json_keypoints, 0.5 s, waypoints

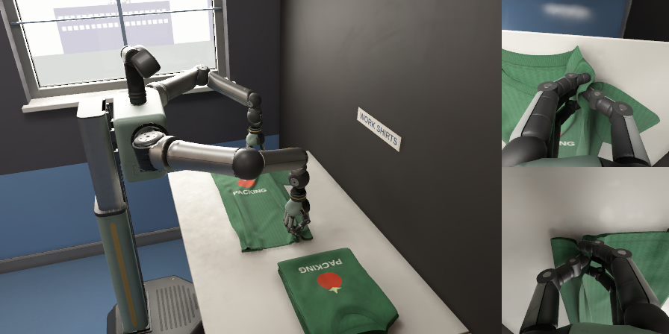R 566 -321 844, -1 -1 -100, -100 0 1, 1, tips 0 -4 141, 23 -1 141, 0 15 147, -23 3 143. L 578 284 845, -1 0 -100, 100 -1 -1, 0, tips 0 3 141, 23 -1 143, 0 -15 147, -23 -3 144. Base. Camera 61 -1543 1874, 23 84 -49, 96 -27 -2
{"right": {"points": [566.5, -319.3, 964.1, 576.2, -320.7, 844.0, 555.2, -320.7, 844.2], "thumb": [0.0, -3.6, 140.9], "index": [23.0, -1.2, 141.4], "middle": [0.0, 15.1, 147.1], "ring": [-23.0, 2.7, 143.1]}, "left": {"points": [578.9, 284.7, 965.1, 587.8, 284.0, 845.0, 567.8, 284.2, 845.2], "thumb": [0.0, 2.7, 141.1], "index": [23.0, -1.5, 142.8], "middle": [0.0, -14.9, 147.1], "ring": [-23.0, -3.3, 143.7]}, "base": [0.0, 0.0, 0.000]}

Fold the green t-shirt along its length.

{"right": {"points": [536.4, -320.4, 994.6, 545.5, -321.7, 874.5, 525.5, -321.7, 874.7], "thumb": [0.0, 10.0, 132.9], "index": [23.0, -2.4, 141.5], "middle": [0.0, -1.2, 140.9], "ring": [-23.0, -2.2, 141.1]}, "left": {"points": [548.4, 286.2, 995.9, 558.2, 286.0, 875.9, 538.2, 286.2, 875.9], "thumb": [0.0, -11.5, 133.0], "index": [23.0, 2.2, 141.8], "middle": [0.0, 3.1, 141.1], "ring": [-23.0, 1.7, 141.7]}}
